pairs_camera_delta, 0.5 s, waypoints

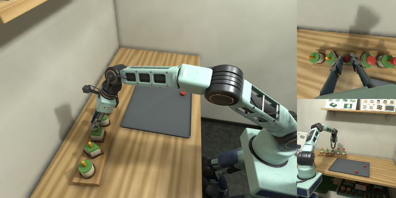R -239 107 787, -46 69 56, -22 -70 68, 28. Base. Camera 1606, 1 -70 -71

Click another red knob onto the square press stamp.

position x=+0 y=-4 z=-4 rotation rx=+0.1 ry=+0.7 rz=-0.7 grip=-28 | base forward=+0 left=+0 turn_left=+0.0
